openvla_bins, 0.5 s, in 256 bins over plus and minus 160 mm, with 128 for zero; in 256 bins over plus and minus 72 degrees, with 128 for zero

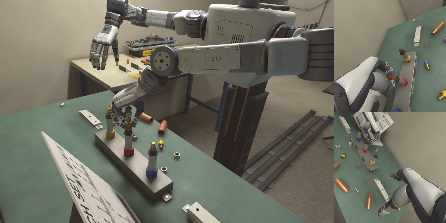R -227 -192 883, -7 88 48, -32 43 -84, 96, tips 15 -12 123, 21 106 124, 4 106 125, -13 107 122, -28 104 102. L -110 33 654, -6 88 48, 99 10 -7, 11, tips 16 -35 124, 23 -62 125, 5 -60 125, -10 -41 57, -21 -41 52. Base. Camera 502, 7 -88 -48

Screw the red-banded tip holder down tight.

128 128 128 128 128 128 255 128 128 128 128 128 128 128 128 128 128 128 128 128 128 128 128 129 127 122 191 163 0 127 128 128 128 128 128 128 128 128 128 126 127 128 127 127 128 128 128
